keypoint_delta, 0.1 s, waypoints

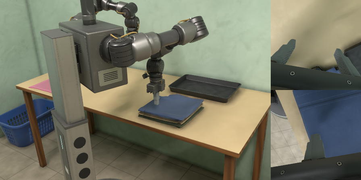R 73 694 1433, 0 100 0, 60 0 80, 0. L -40 544 1876, 1 100 0, 99 0 15, 90. Base. Camera 797, -2 39 92, 100 6 0

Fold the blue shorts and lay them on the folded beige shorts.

R552501455500501500500501500 L500501500500499499499499501 B500500500
